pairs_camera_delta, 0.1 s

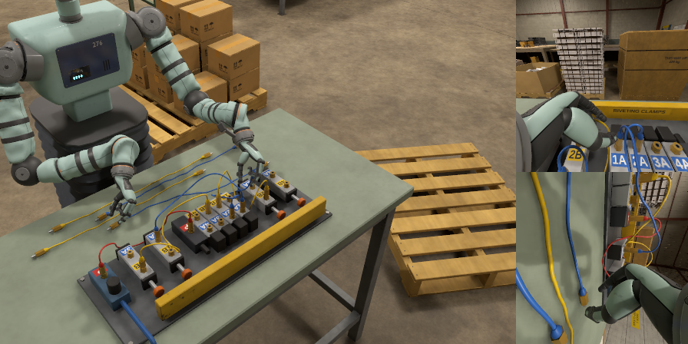R -413 130 1417, -50 86 5, 72 45 -52, 19, tips 13 17 105, 12 62 106, 5 36 62. L -33 26 1391, -29 96 -3, -91 -27 31, 13, tips 13 -21 104, 13 -57 106, 6 -36 62. Base. Camera 1036, 2 -78 -63

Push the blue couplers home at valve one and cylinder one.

R: position x=+0 y=+0 z=+0 grip=-1 thumb thumb_x=+0 thumb_y=-1 thumb_z=+0 index index_x=+0 index_y=+0 index_z=+0 middle middle_x=+0 middle_y=+0 middle_z=+0 | L: position x=-8 y=+27 z=-5 rotation rx=-1.8 ry=-1.1 rz=+0.0 grip=-1 thumb thumb_x=+0 thumb_y=+0 thumb_z=+0 index index_x=+1 index_y=+1 index_z=-1 middle middle_x=+0 middle_y=+0 middle_z=+0 | base forward=+0 left=+0 turn_left=+0.0
